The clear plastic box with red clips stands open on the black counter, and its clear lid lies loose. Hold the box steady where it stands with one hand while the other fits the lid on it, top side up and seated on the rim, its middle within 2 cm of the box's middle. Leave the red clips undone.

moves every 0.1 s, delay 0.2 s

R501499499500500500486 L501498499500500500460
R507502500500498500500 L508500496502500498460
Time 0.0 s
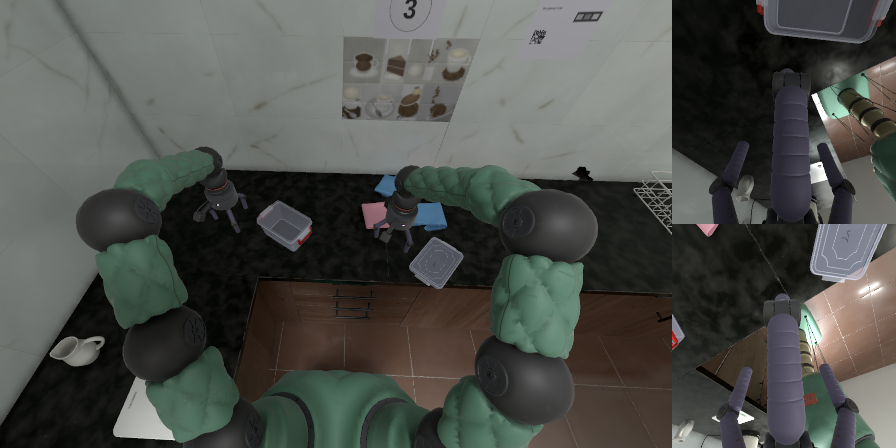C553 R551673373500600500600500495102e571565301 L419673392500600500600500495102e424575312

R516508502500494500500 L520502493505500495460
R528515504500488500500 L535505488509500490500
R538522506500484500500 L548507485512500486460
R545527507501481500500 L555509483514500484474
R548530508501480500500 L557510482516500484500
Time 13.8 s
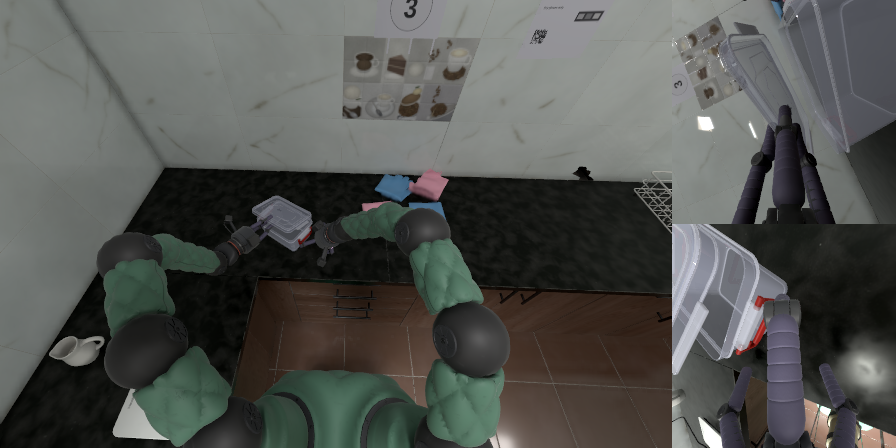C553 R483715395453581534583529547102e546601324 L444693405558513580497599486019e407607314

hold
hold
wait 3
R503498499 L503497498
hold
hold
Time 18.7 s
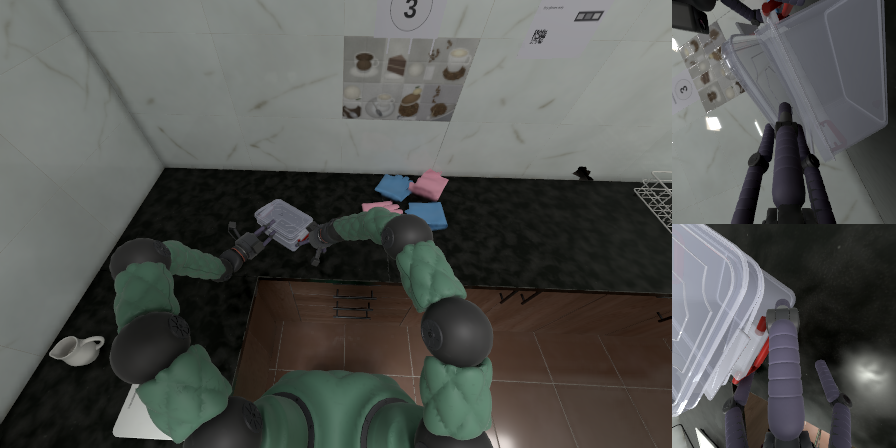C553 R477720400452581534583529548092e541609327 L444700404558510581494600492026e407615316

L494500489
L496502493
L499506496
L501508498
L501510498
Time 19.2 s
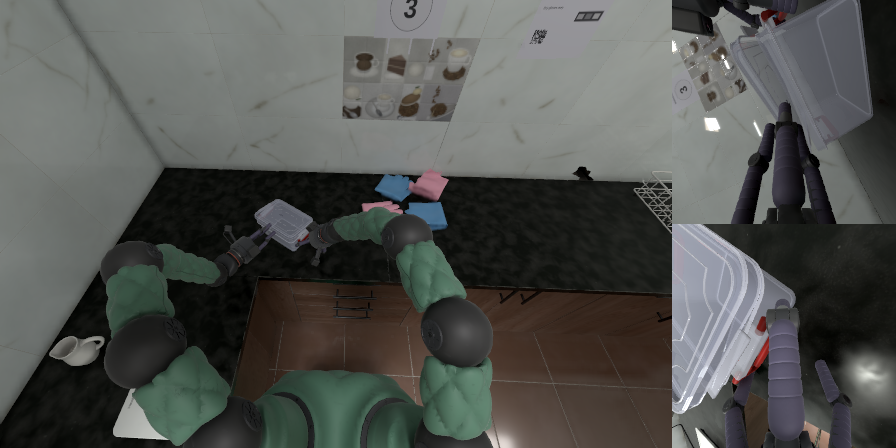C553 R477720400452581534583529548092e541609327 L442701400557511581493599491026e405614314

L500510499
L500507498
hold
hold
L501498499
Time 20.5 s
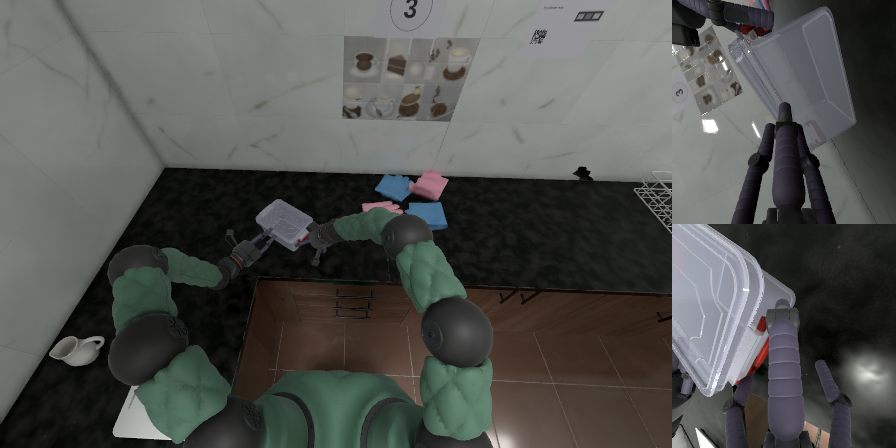C553 R477720400452581534583529548092e541609327 L442707400557513581493599490026e405619315

L501498498
L500495496
hold
hold
L501497498
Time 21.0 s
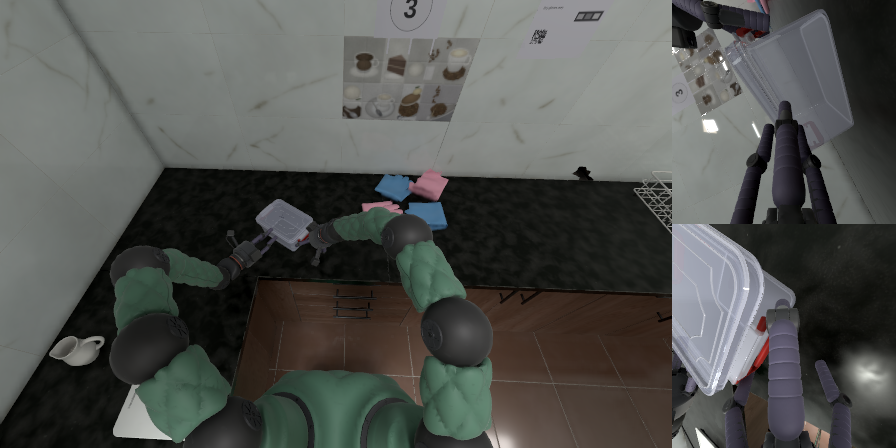C553 R477720400452581534583529548092e541609327 L442708400558512581493599490036e405620315

hold
hold
hold
hold
R501499499500500500510
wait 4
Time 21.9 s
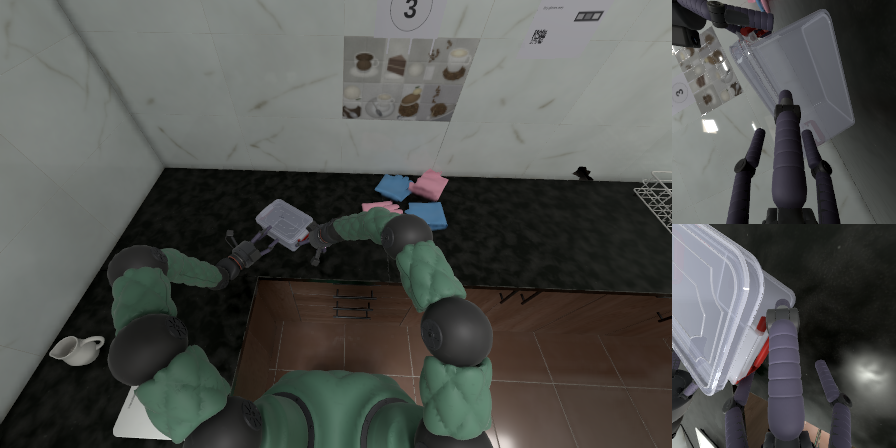C553 R477720400452581534583529548092e541609327 L441707400557512581493599490056e404619315

hold
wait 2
R503496497 L499497496
R506493495 L495495491
R511483491 L489490483
R516470488 L483483474
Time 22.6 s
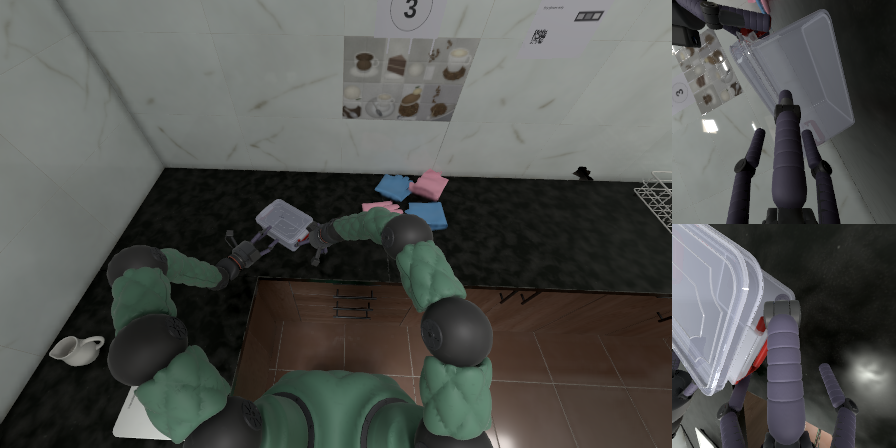C553 R478720399452581534583529548102e541608326 L441707399557513581493599490056e404618314

R519458486 L479475468
R519451486 L478468466e483467477
R515452488 L481466470500501500500
R511457491 L485468476
R508469494 L490476484
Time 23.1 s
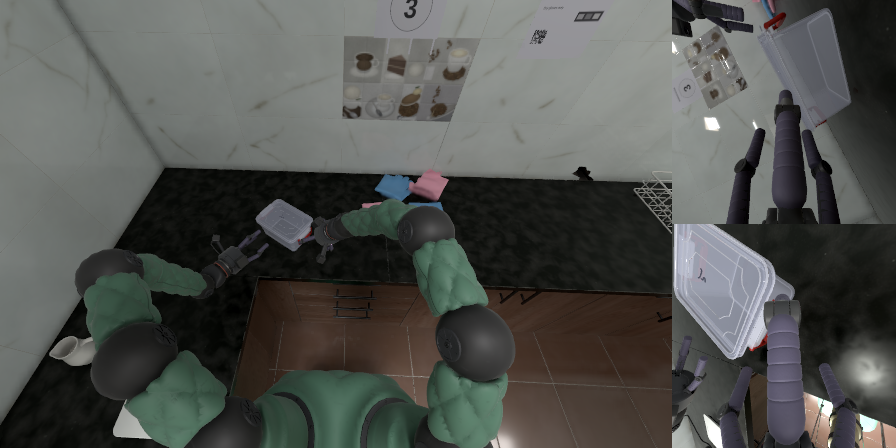C553 R484707395452581534583529548102e546597322 L433699388557513581493599490056e399611308

R505482496 L495485491
hold
hold
hold
hold
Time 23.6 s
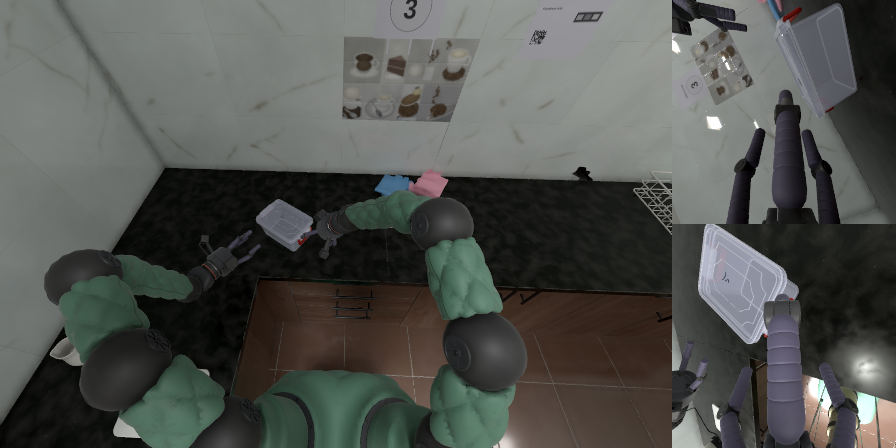C553 R486697394452581534583529548102e549588319 L430692383558513581493599490056e396602302

hold
R501498499
hold
hold
hold
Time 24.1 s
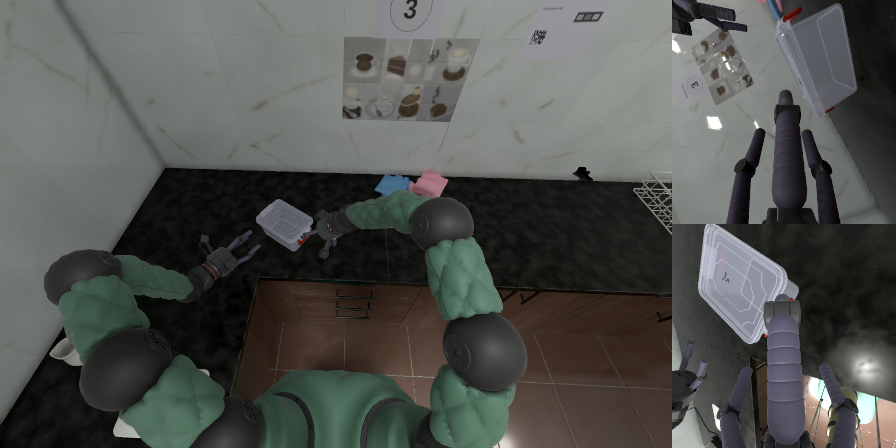C553 R486697394452581534583529548102e549587319 L430692383558513581493599490056e396602302

hold
hold
hold
hold
hold
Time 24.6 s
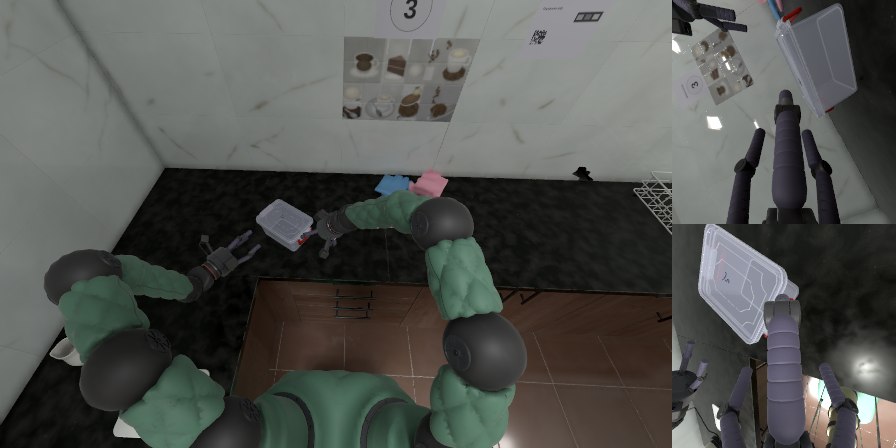C553 R486697394452581534583529548102e549587319 L430692383558513581493599490056e396602302

done
